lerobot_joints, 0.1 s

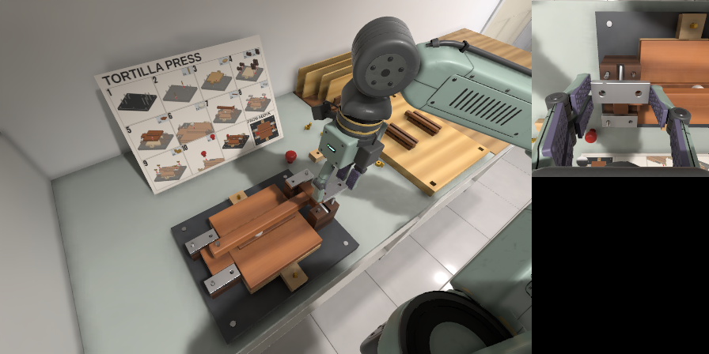R joints 74 116 -51 123 135 -104 -134, 511 5 1058, 0 0 -100, -32 95 0, 63. Torso joints 597. Base. Camera 261 218 1444, 60 -19 -78, -26 -96 3
{"j1.pos": 74.0, "j2.pos": 116.2, "j3.pos": -50.5, "j4.pos": 123.0, "j5.pos": 134.6, "j6.pos": -103.8, "j7.pos": -134.2, "grip.pos": 52, "t1.pos": 596.8, "forward.pos": 0.0, "left.pos": 0.0, "turn_left.pos": 0.0}

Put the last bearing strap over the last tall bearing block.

{"j1.pos": 74.2, "j2.pos": 115.2, "j3.pos": -51.2, "j4.pos": 124.4, "j5.pos": 133.7, "j6.pos": -103.2, "j7.pos": -133.8, "grip.pos": 45, "t1.pos": 596.8, "forward.pos": 0.1, "left.pos": -0.1, "turn_left.pos": 0.0}
